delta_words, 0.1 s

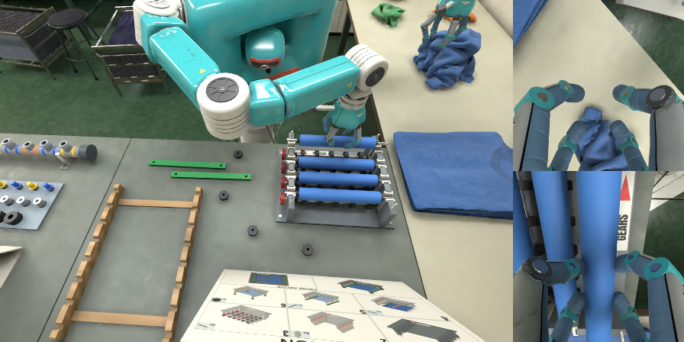R 204 531 461, -1 100 -1, 76 1 65, 39, tips 0 -25 122, 28 0 123, 0 27 123, -27 0 123. L 509 417 732, 0 100 -1, -100 0 9, 42, tips 0 27 123, 27 0 123, 0 -28 123, -27 0 123. Base. Camera 1417, -3 83 56, 100 3 0

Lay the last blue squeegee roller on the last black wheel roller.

R right 1 down 8 near 1 tipaway 0 close 15t500519491i469500483m500470484r530500484 L left 1t500500500i500500500m500500500r500500500 B500500500
